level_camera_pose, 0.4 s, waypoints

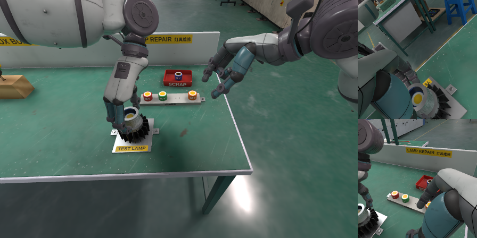R 89 244 347, -57 81 -14, -23 1 97, 31, tips 21 22 153, 21 94 155, 9 54 92. L -149 336 315, 0 100 1, 24 0 97, 66, tips 22 -15 154, 30 -101 155, 5 -101 155. Camera 423, 0 75 67, 100 0 0
R522561337443581486477501597031t500500500i500500500m500500500 L463584329500600501524500597066t500500500i500500500m500500500

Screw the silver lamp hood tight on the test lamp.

L463584329500600500440500580066
